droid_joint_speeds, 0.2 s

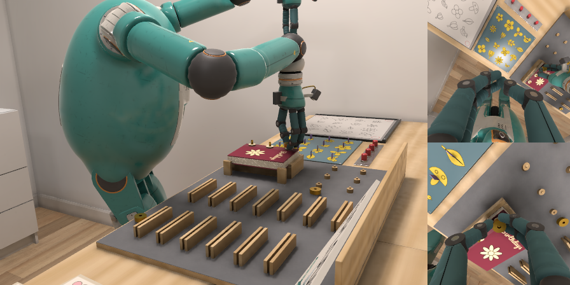R joints 53 63 -42 113 75 -98 125, 416 -260 86, 0 -1 -100, 34 -94 0, 11, tips 0 -17 145, 12 7 145, -12 16 147. L joints 113 31 -67 74 -77 103 -21, 468 -17 335, 0 0 -100, -2 -100 0, 0, tips 0 5 144, 12 -4 147, -12 -4 147. Torso joints 479. Base. Camera 208 -1293 375, 1 97 -26, 100 -2 -5

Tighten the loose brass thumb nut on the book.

[-0.15, -0.09, 0.21, 0.01, -0.09, -0.11, 2.18, 1.00, 0.000, 0.000, 0.000, 0.000, 0.000, 0.000, 0.000, 0.000, 0.000, -0.01, 0.00, 0.00, 0.01, 0.00, 0.00, 0.00, 1.00, 0.000, 0.000, 0.000, 0.000, 0.000, 0.000, 0.000, 0.000, 0.000, 0.001, 0.000, 0.000, 0.00]
